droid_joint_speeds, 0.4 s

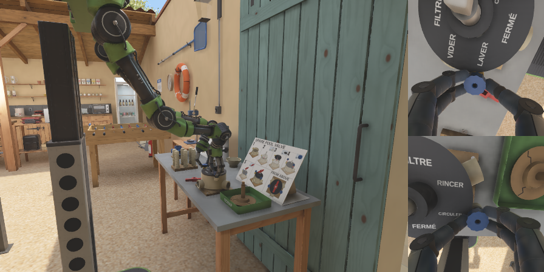R joints -10 23 59 35 -84 85, 575 -82 927, 0 -10 -100, 19 -98 9, 20, tips 0 -19 145, 12 18 146, -12 19 146. L joints -14 33 41 13 -107 22, 574 77 927, 9 1 -100, -99 -13 -9, 21, tips 0 20 145, 12 -18 146, -12 -18 146. Torso joints 836. Base. Camera 47 -1151 1329, 39 91 -17, 92 -40 -1

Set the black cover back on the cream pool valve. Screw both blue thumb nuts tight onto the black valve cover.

[-0.06, -0.21, 0.30, -0.31, 0.75, 1.43, 0.96, 0.000, 0.000, 0.000, 0.000, 0.000, 0.000, 0.000, 0.000, 0.000, -0.13, -0.01, 0.03, -0.82, 0.02, -1.37, 0.95, 0.000, 0.000, 0.000, 0.000, 0.000, 0.000, 0.000, 0.000, 0.000, 0.000, 0.000, 0.000, 0.000]
